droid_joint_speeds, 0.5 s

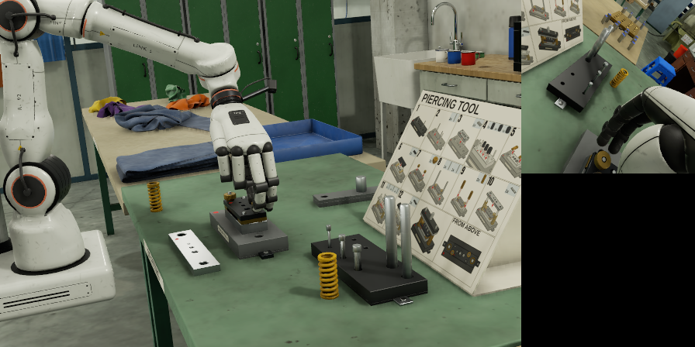R joints 18 -3 118 -60 70 72, 477 -255 94, 0 1 -100, 2 -100 -1, 38, tips 21 37 176, 34 95 178, 9 96 178, -14 57 92, -31 56 83. Torso joints 397. Base. Camera 129 -1501 469, 27 93 -24, 95 -30 -9

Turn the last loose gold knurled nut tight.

[-0.03, 0.09, -0.08, -0.02, 0.02, 0.05, 0.73, 0.000, 0.000, 0.000, 0.000, 0.000, 0.000, 0.000, 0.000, 0.000, 0.000, 0.000, 0.004, 0.001, 0.000, 0.003, 0.000, 0.000, 0.000, 0.000]
